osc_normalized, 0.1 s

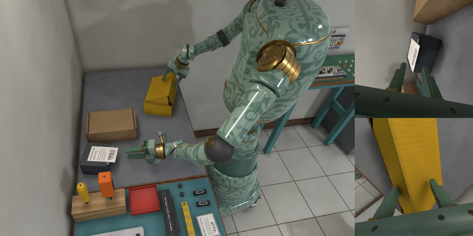R 420 -145 128, 40 1 -91, 91 1 40, 63. L 521 328 92, 97 11 -20, -20 -1 -98, 32. Base. Camera 288 948 990, 5 -69 -72, -99 -13 6

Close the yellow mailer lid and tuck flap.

[0.000, 0.000, 0.000, 0.000, 0.000, 0.000, -0.15, 0.012, -0.004, 0.001, 0.000, 0.000, 0.000, 0.42, 0.000, 0.000, 0.000]
